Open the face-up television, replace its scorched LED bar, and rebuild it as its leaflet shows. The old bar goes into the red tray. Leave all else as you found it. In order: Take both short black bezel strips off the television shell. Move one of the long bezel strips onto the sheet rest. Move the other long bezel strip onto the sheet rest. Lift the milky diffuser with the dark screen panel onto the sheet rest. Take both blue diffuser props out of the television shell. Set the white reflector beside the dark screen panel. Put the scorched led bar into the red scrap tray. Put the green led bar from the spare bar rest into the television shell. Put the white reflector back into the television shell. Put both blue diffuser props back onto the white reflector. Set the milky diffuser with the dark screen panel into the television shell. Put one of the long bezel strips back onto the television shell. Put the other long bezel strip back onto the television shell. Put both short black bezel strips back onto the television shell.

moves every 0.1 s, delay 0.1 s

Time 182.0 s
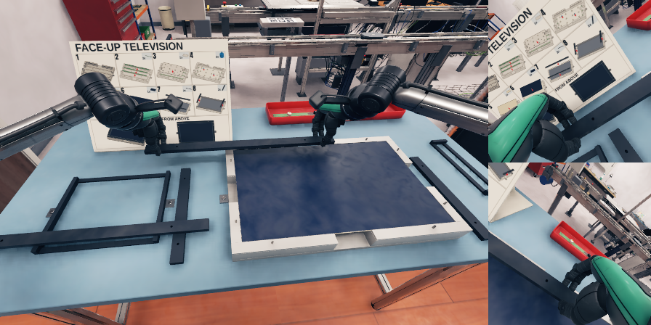C547 R560594365500600502491498600021t516528624i524564625m507564625r490543556l478541551e616543272 L450594355500600502510502401021t515472624i523436625m506436625r489458556l478459551e394555271 E494540

R554501512 L554501512
R554500512 L554501511
R554500512 L554500511
R554501512 L554501512
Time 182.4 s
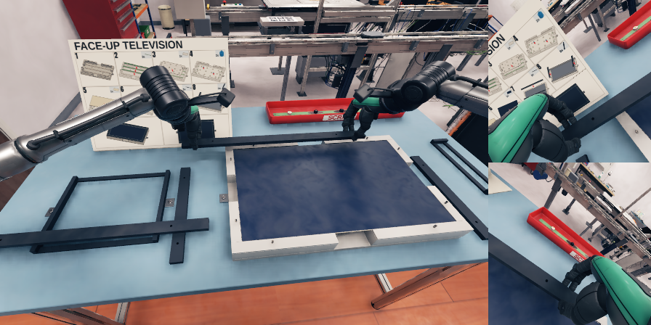C547 R580593369500600502491498600021t516528624i524564625m507564625r490543556l478541551e619542267 L470594359500600501510501401021t515472624i523436625m506436625r489458556l478459551e407556280 E494540

R551502511 L551502511
R544503510 L544503509e539496515
R530506507 L530506506e527496509
R514511503 L514511503
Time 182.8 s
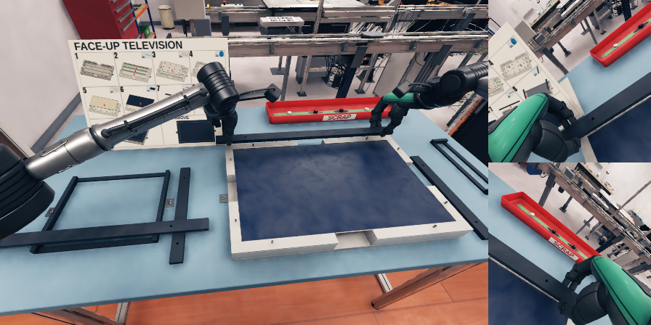C547 R602594374500600502491498600021t516528624i524564625m507564625r490543556l478541551e619542266 L493595364500600501510501401021t515472624i523436625m506436625r489458556l478459551e427556289 E494540

R503511500 L503512500
hold
R499502500
hold
